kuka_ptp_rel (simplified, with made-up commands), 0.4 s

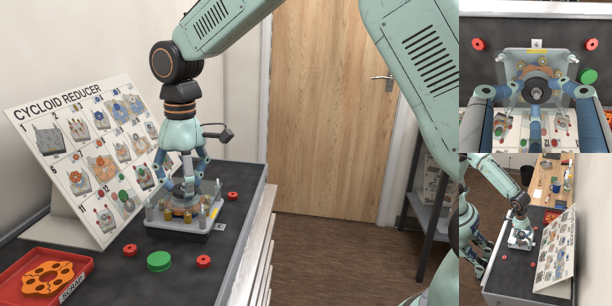R joints 20 22 97 2 56 -83, 466 -172 1048, -1 0 -100, 48 88 0, 45, tips 0 -29 146, 28 16 146, -27 15 146. Torso joints 304. Base. Camera 222 431 1380, 22 -90 -37, -97 -24 0

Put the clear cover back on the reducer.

PTP_REL {A1 0.07, A2 -0.02, A3 0.17, A4 0.02, A5 -0.14, A6 -0.08}
GRIP(51.7)
SET_thumb({thumb_x 0.0, thumb_y -26.9, thumb_z 10.0})
SET_index({index_x 33.4, index_y 18.9, index_z 16.2})
SET_middle({middle_x -34.5, middle_y 17.4, middle_z 17.0})
